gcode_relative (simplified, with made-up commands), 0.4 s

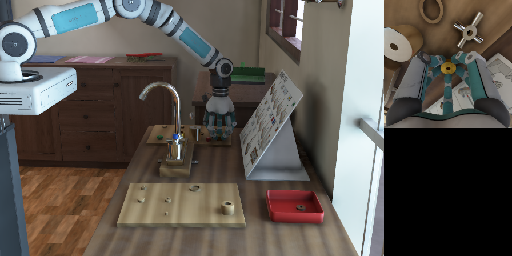R 647 340 833, 0 0 -100, 96 -29 0, 31, tips 0 -23 146, 23 -7 146, 14 19 146, -14 20 146, -22 -7 147. Base. Camera 678 -1242 1352, -8 95 -30, 100 8 0

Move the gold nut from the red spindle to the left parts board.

G91 G1 X-19.4 Y-18.7 Z45.1 A0.0 B0.0 C0.0 S43.2
M100 (thumb) 0.0 -5.2 0.6
M100 (index) 5.4 -1.8 0.6
M100 (middle) 3.3 4.4 0.6
M100 (ring) -4.1 5.1 0.4
M100 (little) -4.7 -1.2 0.8
